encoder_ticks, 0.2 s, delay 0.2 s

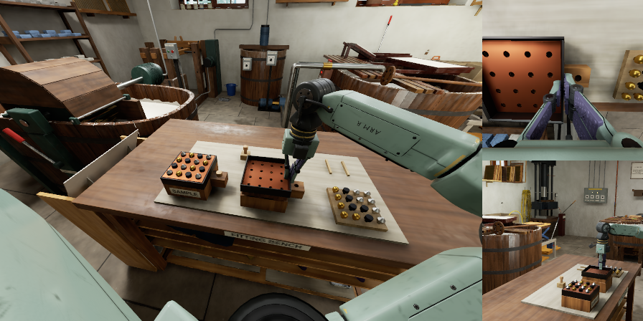R joints 49 112 -73 112 -62 96 48, 626 96 120, -2 2 -100, 34 -94 -3, 4. Torso joints 605. Base. Camera 230 43 485, 66 39 -64, 51 -86 0
2606,3319,1223,3323,1344,3141,2596,4,605,0,0,2048

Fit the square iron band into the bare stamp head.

2605,3320,1222,3324,1345,3140,2598,34,606,0,0,2048
